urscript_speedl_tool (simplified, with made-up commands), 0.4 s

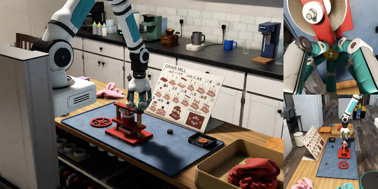R -10 629 1572, 0 100 0, 90 0 -43, 21, tips 0 -18 146, 18 -5 147, 10 16 146, -10 15 146, -17 -6 146. Base. Camera 804, 0 34 94, 100 0 0

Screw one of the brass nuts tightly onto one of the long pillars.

speedl(in_tool([-0.002, 0.000, 0.000, -0.01, 0.00, 1.98]), a=5)
rq_move(246)
set_thumb([0.000, 0.000, 0.000])
set_index([0.000, 0.000, 0.000])
set_middle([0.000, 0.000, 0.000])
set_ring([-0.003, 0.001, 0.003])
set_little([0.000, 0.000, 0.000])
set_base([0.000, 0.000, 0.000])
